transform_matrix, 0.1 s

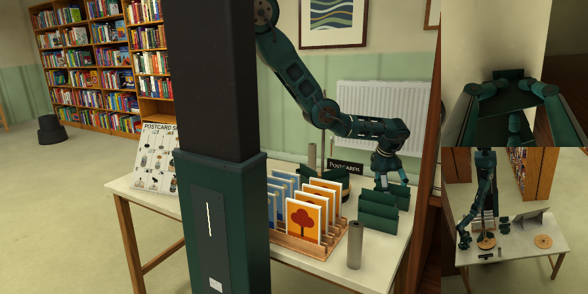R 435 -297 765, 0 -26 -96, -49 -84 23, 25, tips 0 -22 152, 15 9 153, -20 12 153. Base. Camera -695 -528 1333, 70 63 -32, 64 -76 -8
matrix: 0.874 -0.485 0.000 0.435 -0.468 -0.843 -0.264 -0.297 0.128 0.231 -0.964 0.765; gripper: 0.025; thumb: 0.000 -0.022 0.152; index: 0.015 0.009 0.153; middle: -0.020 0.012 0.153
base: 0.000 0.000 0.000

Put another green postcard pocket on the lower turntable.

gripper: 0.000; thumb: 0.000 -0.007 0.145; index: -0.003 -0.001 0.141; middle: 0.000 0.000 0.142
base: 0.000 0.000 0.001
